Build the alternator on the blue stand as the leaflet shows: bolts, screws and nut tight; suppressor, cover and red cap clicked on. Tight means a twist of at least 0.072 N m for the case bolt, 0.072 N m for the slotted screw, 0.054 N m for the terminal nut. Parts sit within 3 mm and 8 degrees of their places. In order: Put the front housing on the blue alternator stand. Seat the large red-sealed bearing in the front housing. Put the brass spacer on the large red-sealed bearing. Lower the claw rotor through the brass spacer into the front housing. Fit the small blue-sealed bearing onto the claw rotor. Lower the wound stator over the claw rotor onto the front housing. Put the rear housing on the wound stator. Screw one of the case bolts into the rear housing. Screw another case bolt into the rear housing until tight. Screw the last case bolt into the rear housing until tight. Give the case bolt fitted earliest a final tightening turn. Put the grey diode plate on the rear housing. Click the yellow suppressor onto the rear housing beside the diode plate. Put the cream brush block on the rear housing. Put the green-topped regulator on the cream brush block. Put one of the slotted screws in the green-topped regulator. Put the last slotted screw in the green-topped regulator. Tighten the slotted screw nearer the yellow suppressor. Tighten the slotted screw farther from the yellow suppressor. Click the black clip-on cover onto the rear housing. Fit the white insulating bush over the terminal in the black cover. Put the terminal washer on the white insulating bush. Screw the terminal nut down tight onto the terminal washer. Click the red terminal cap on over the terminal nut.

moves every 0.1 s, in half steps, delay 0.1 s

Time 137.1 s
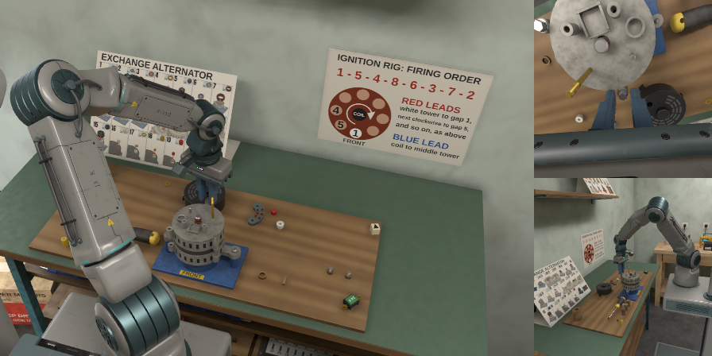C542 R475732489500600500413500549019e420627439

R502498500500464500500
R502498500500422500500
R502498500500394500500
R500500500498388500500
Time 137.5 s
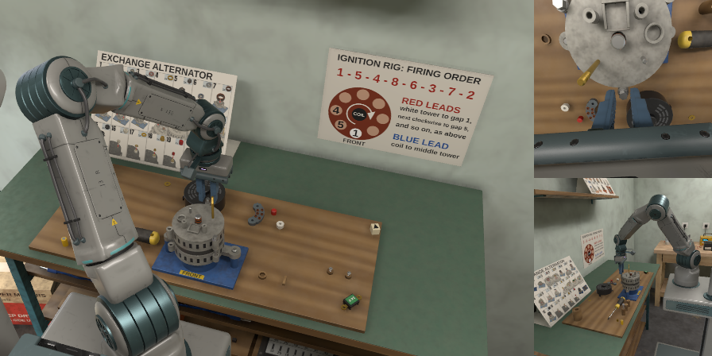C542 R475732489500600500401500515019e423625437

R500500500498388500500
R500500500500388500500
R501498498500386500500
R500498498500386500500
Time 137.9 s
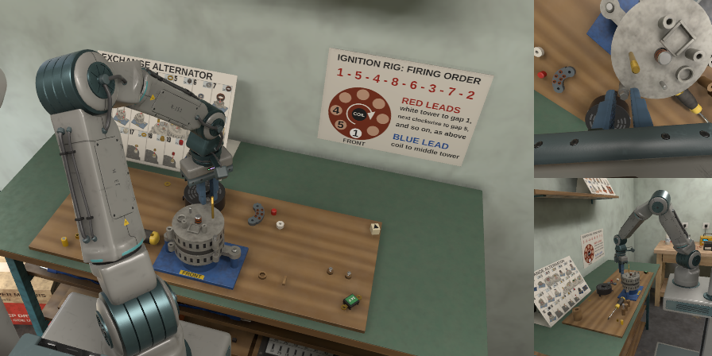C542 R475732489500600500421500439019e433619434

R500500500500388500500
R500500500498388500500
R500500500498388500500e529492493
R500500500498388500500
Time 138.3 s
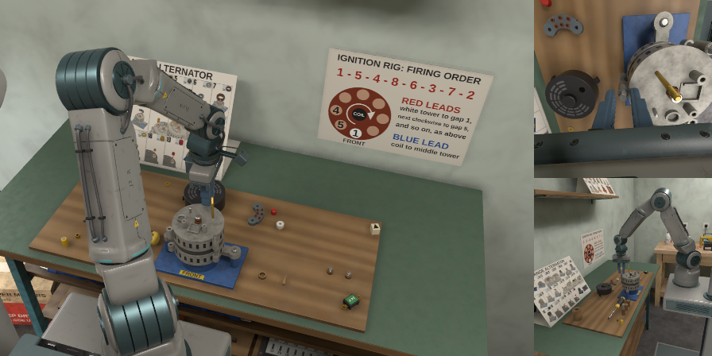C542 R475731489500600500489500401019e442615431

R500500500500388500500
R500500500500388502500
R500500500500388500500
R500500500500388500500
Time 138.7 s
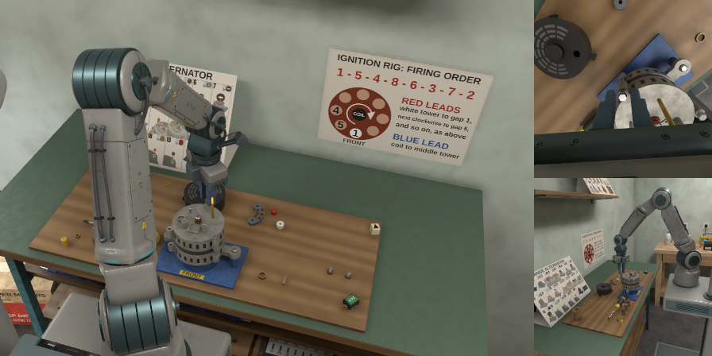C542 R475732489500600501564501423019e448614430

R500500500498388500500
R502500500498388500500
R500500500500386500500
R500500500500386500500
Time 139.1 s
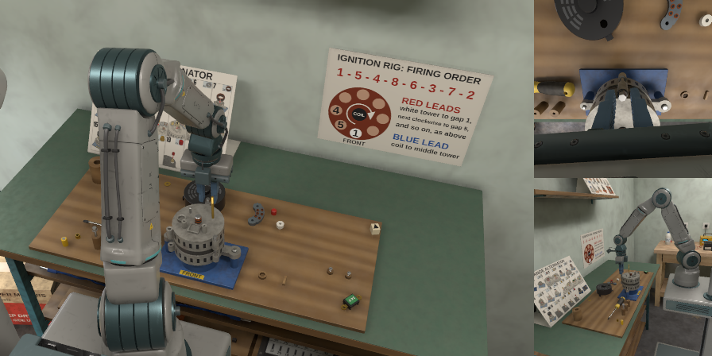C542 R476731489500600500600500493019e454613429

R500500500500388500500e517498496
R500500500500388500500
R498500500500388500500
R500500500500388500500
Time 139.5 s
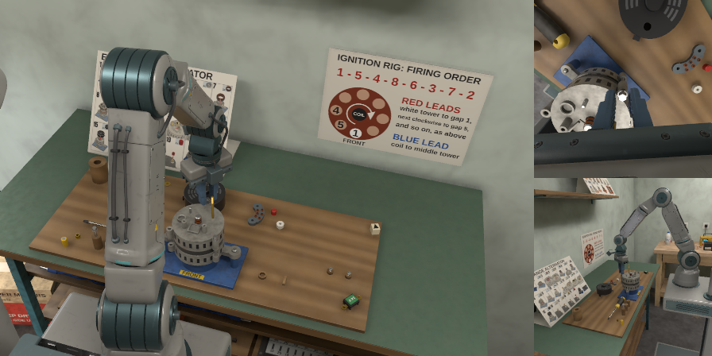C542 R475731489500600500574500567019e458612428

R502500500500388500500
R500500500500390500500
R500500500500424500500
R500500500500466500500
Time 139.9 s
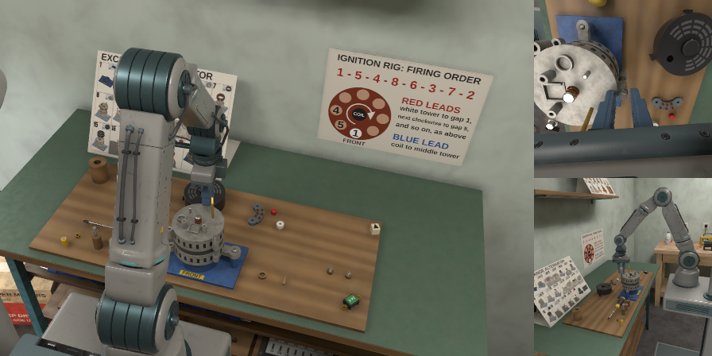C542 R475731489500600500506500600019e463612427

hold
R500500500500500500481
hold
hold
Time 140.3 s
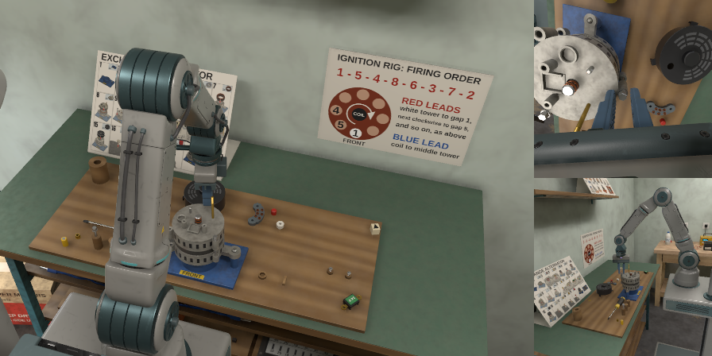C542 R475731489500600500499500600009e464612427

hold
R500500500500504500500
R500500500500538500500
R500500500500580500500
R500500500500606500500
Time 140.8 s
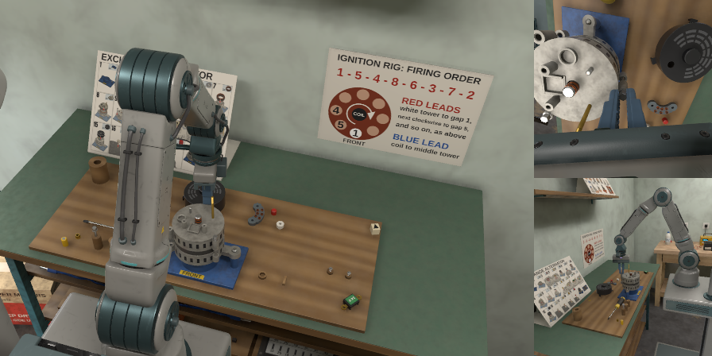C542 R475731489500600500509500600009e464612427

R500500500500614500500e471500507
R500500500500616500500
R500500502500616500500
R500500502500616500500
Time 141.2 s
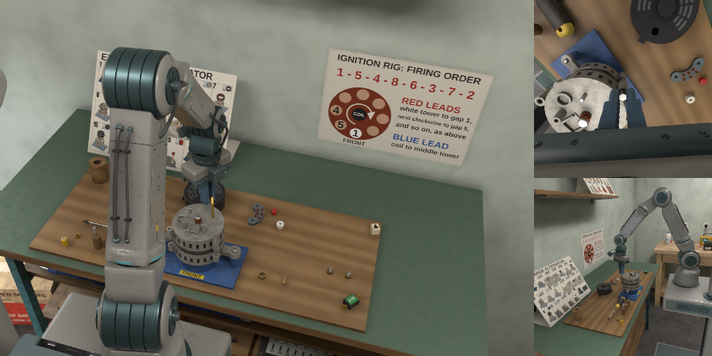C542 R475732489500600500577500564009e458612428

R500500502500616500500
R502500501500614500500
R502500501500614500500
R502500501501616498500
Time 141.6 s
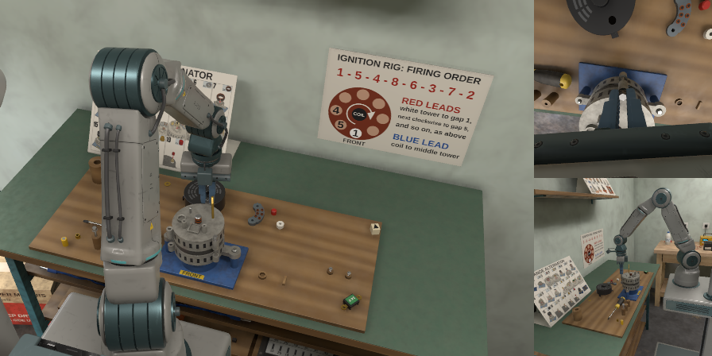C542 R475732489499600500599501487009e454613429

R502498501501616498500
R502498501500616500500
R502498501500614500500e465508509
R502498501502614500500
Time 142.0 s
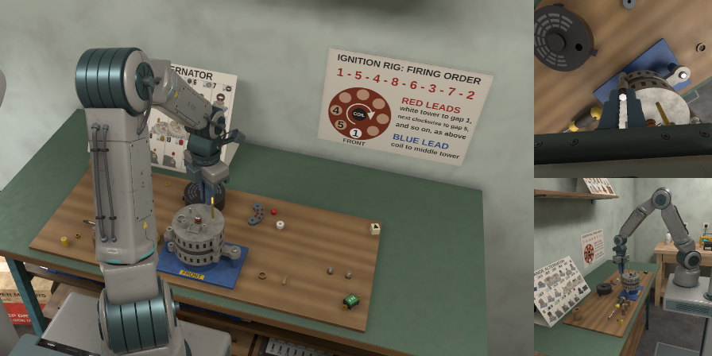C542 R475732489500600500558500419009e449614430

R502498501501616498500
R502498501501616498500
R502498501502616500500
R502498500502614500500
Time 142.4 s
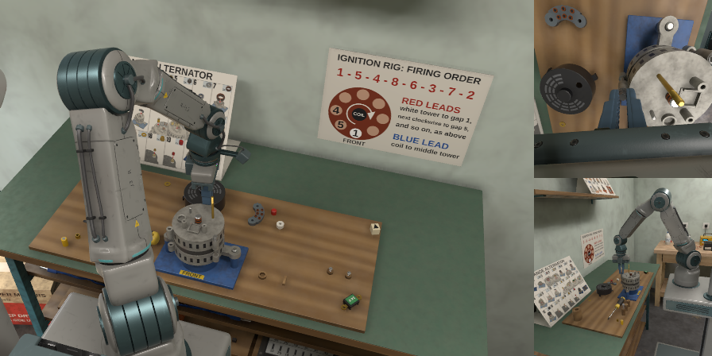C542 R475732489500600500480500402009e441616432

R502498500500614500500
R502498500500616500500e450522516
R502498500500616498500
R502498500500616498500
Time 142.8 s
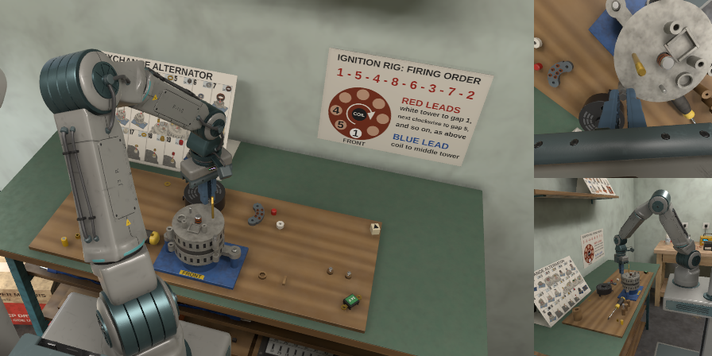C542 R475732489499600500415499448009e433619434

R502498500501614498500
R502498500501614498500
R502498500502612500500
R502498500500578500500
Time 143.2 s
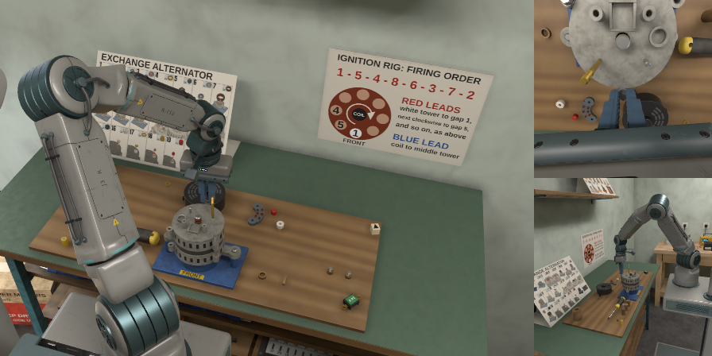C542 R475732489500600500404500527009e423625437

R502498500500534498500
hold
R502498500500500500500
R502498500500500500500
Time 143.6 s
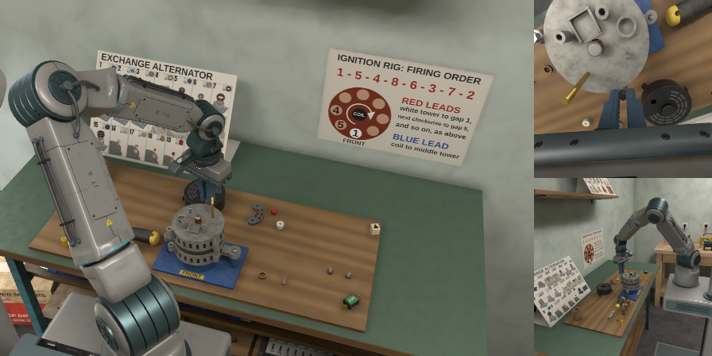C542 R475732489500600500419500559009e418628439

R502498500500500500510
hold
hold
hold
R498500500500496500500
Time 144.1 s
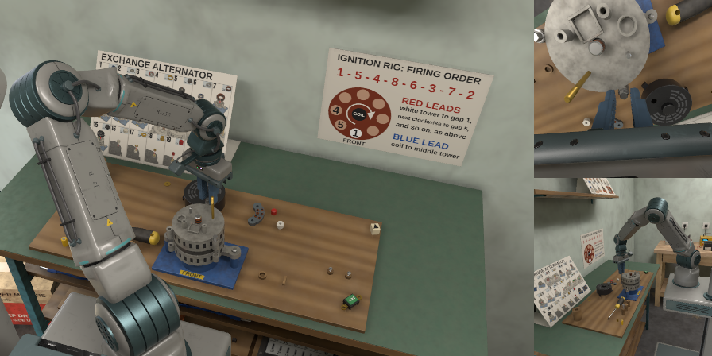C542 R476732489500600500419500559019e419628439

R500500500500464500500
R500500500500422500500
R501500498500394500500
R502500500500388500500
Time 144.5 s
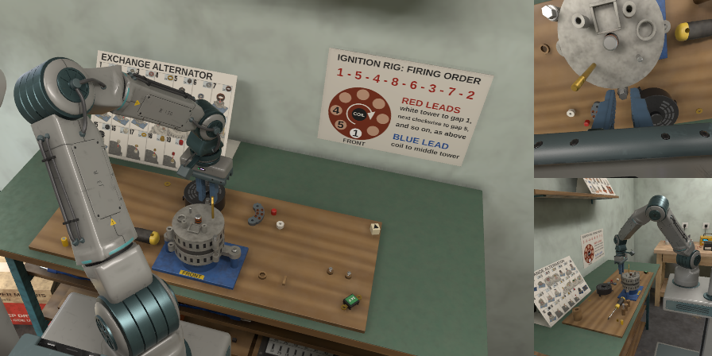C542 R475732489500600500404500527019e422626438

R500500500498388500500
R500500500498388500500
R500498500500388500500
R500498500500388500500
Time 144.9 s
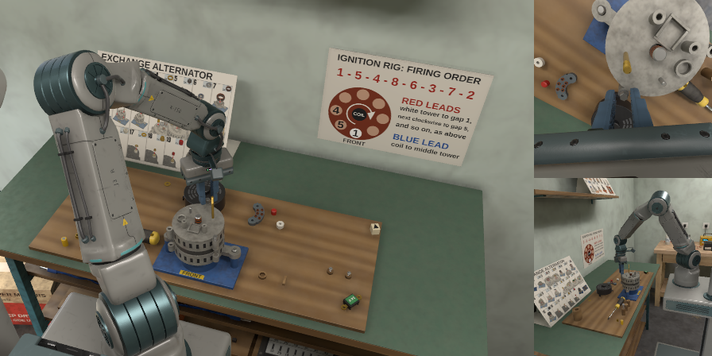C542 R475732489500600500414500449019e432620435

R500500500500386500500
R500500500500388500500e533488490
R500500500500388500500
R500500500498388500500
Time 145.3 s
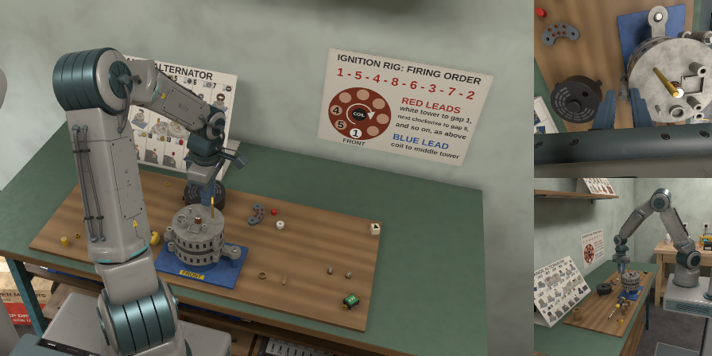C542 R476732489500600501477501403019e440616432

R500500500498388500500
R500500500500388500500
R500500498500388500500
R500500498498388500500
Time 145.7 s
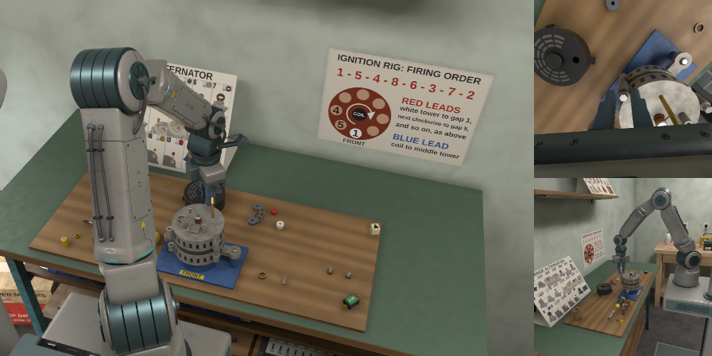C542 R475732489500600501555500416019e447614430

R500500500498388500500
R500500500500386500500
R500500500500386500500
R500500500500388500500
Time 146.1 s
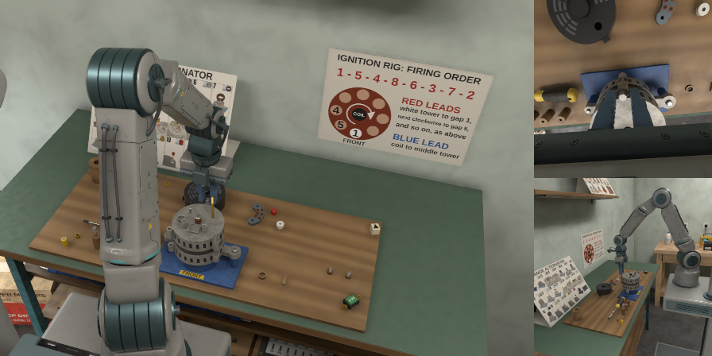C542 R475732489500600500598500482019e453613429

R500500502498388500500e518498498
R500500500498388500500
R500500500500388500500
R500500500500388502500
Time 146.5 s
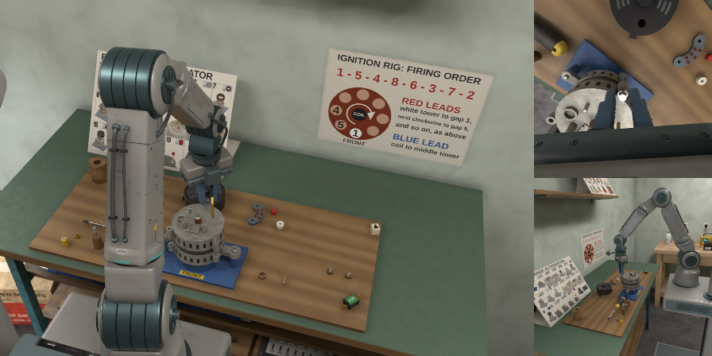C542 R475732489500600500582500558019e458612428

R502500500500388500500
R500500500500390500500
R500500498500422500500
R500498498500466500500
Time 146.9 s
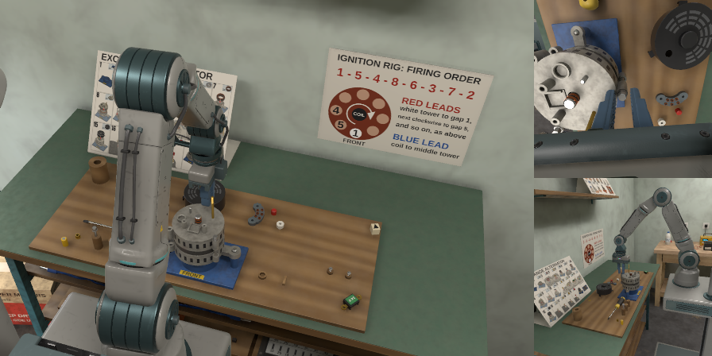C542 R475732489500600500517500598019e463612427

R500500500
R498500500500500500481
R500500500
hold
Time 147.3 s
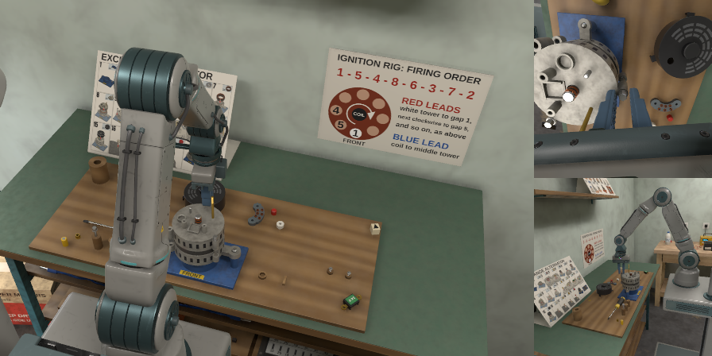C542 R475732489500600500510500599009e464612427

hold
R500500500500504500500
R500500500500538500500
R500500500500580500500
R502500500500606500500
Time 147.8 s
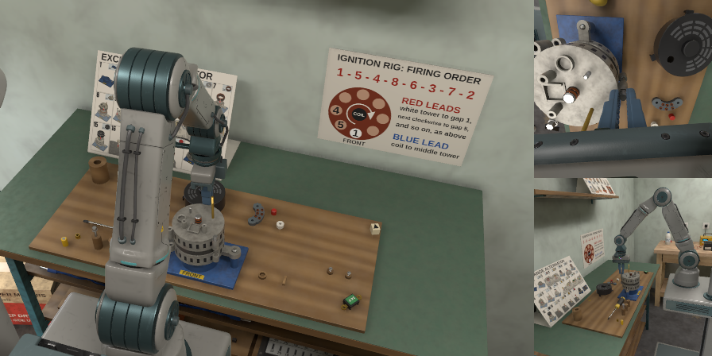C542 R475732489500600500520500598009e463612427

R502500500500612500500e473502507
R502500500500612500500
R502500500500612500500
R502500500500612500500
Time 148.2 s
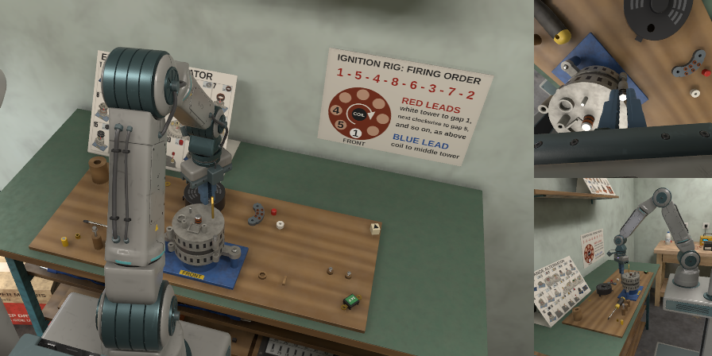C542 R475732489500600500583500556009e458612428

R502500500500614500500
R502500500500614500500
R502500500500614500500
R502500500500612498500
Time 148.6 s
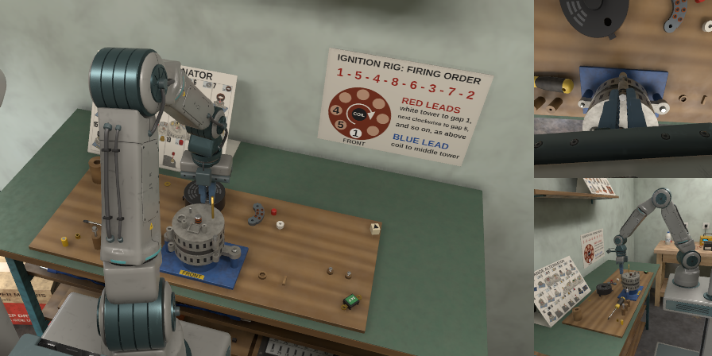C542 R475732489499600500598501479009e454613429

R502498500500612498500e465506509
R502498500500614500500
R502498500502614500500
R502498500501612498500
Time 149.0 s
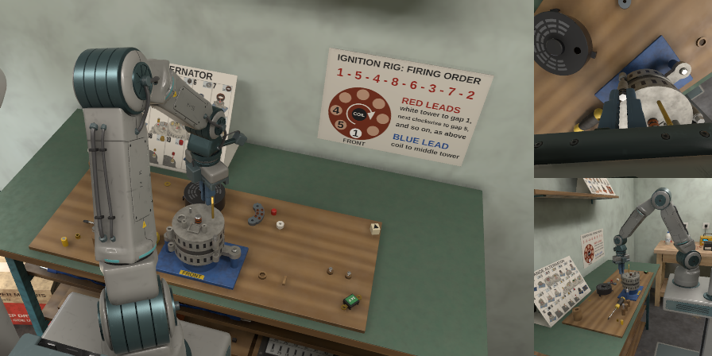C542 R475732489499600500552500415009e447614430

R502498500500612498500
R502498500500614500500
R502498500502614500500
R502498500502612500500
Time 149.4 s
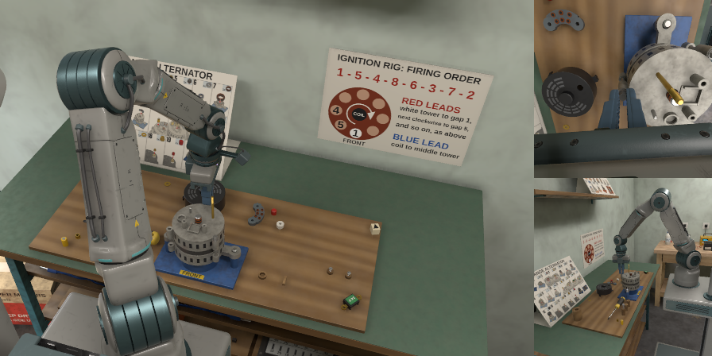C542 R475732489500600500475500403009e441616432

R502498500500612498500e454520513
R502498500500612498500
R502498500500614498500
R502498501502614500500
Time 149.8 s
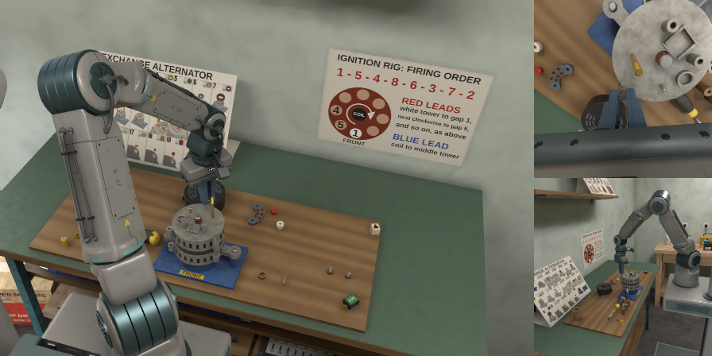C542 R475732489500600500413500451009e432619434

R502498501502612500500
R502498500501612498500
R502498500500610498500
R502498501500578498500e461528516
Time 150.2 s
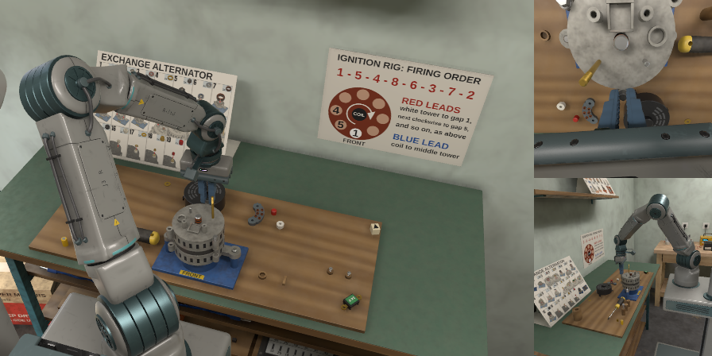C542 R475732489500600500404500529009e423625437

hold
hold
R502498501502500500500
hold
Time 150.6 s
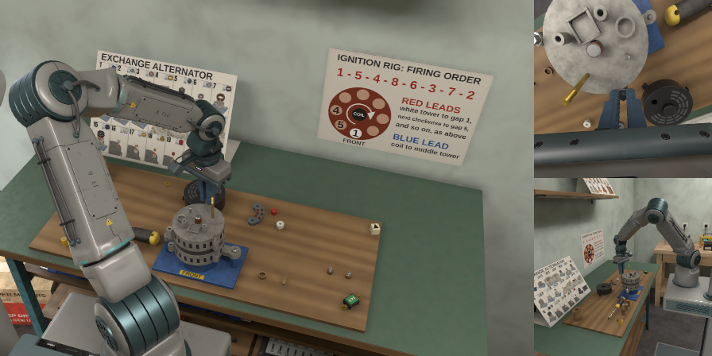C542 R475732489500600500420500560009e418628439

hold
R502498501500498500510
hold
R502498500
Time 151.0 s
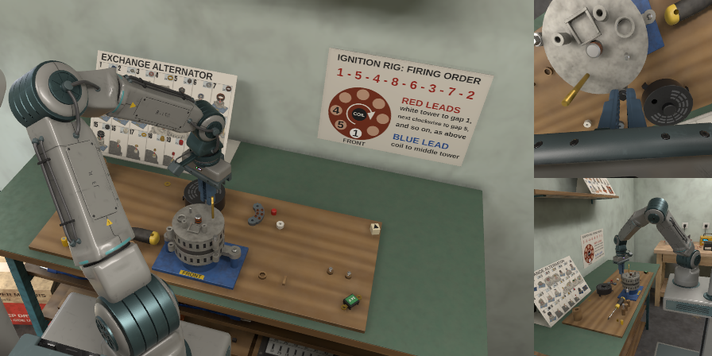C542 R475732489500600500421500561014e419628439

hold
R498500499500496500500
R500500500500464500500
R500500500500420500500
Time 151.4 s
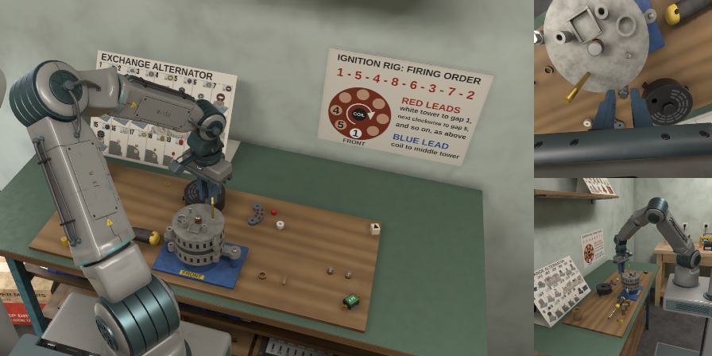C542 R475732489500600500420500560019e419628439

R502500500500394500500
R502500500500388500500
R500500500500388500500
R500500500500388500500
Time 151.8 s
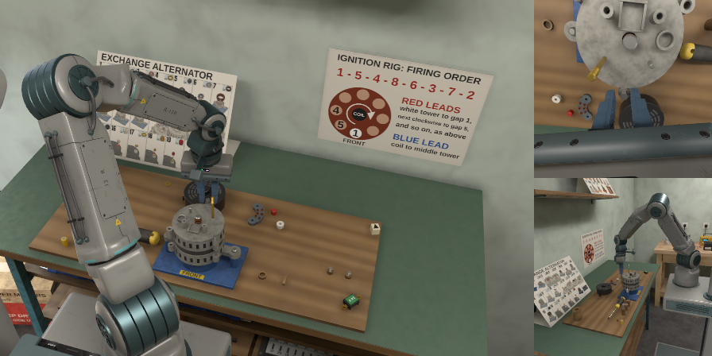C542 R476732489500600501400500498019e427622436

R500500498498388499500
R500500500498388499500e534484488
R500500500500388500500
R500500500500388502500
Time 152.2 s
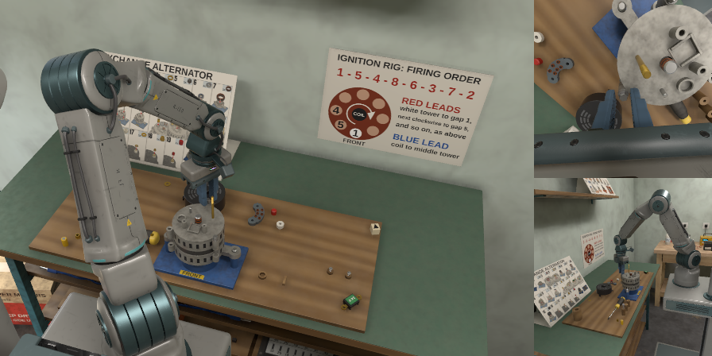C542 R475732489501600500432500427019e436618433

R500498500499388502500
R500498500498386500500
R500500500500386500500
R500500498500388500500
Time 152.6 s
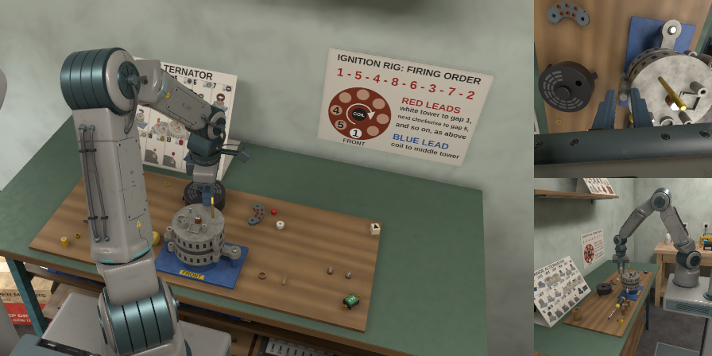C542 R475732489500600500506500400019e444615431

R500500500500388500500e523494494
R500500500500388500500
R500500500498388500500
R502500500498388500500
